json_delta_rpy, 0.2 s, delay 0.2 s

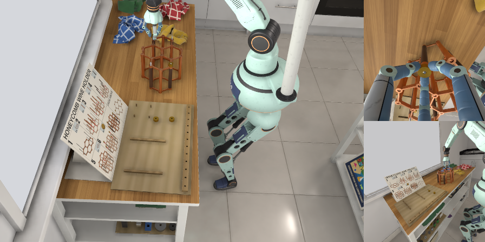R 436 -309 168, 0 0 -100, -90 44 0, 19, tips 0 -17 145, 15 8 146, -16 10 146. Base. Camera 570 1184 1189, -14 -65 -75, -99 15 6

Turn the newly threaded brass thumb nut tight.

{"arm": {"position": {"x": 0.0, "y": 0.0, "z": -0.8}, "rotation": {"roll": 0.0, "pitch": 0.0, "yaw": 8.4}, "grip": 0.17, "thumb": {"thumb_x": 0.0, "thumb_y": -5.5, "thumb_z": 0.4}, "index": {"index_x": 6.2, "index_y": 2.3, "index_z": 1.3}, "middle": {"middle_x": -5.7, "middle_y": 3.9, "middle_z": 1.1}}}
